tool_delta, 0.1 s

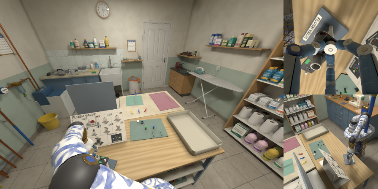R -333 647 325, 0 100 -1, 4 1 100, 24, tips 0 -20 146, 17 9 145, -17 10 147. Base. Camera 1624, 0 51 86, 100 0 0

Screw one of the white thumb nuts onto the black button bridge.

R499500497500501442503t500499500i502501500m499501500 B500500500
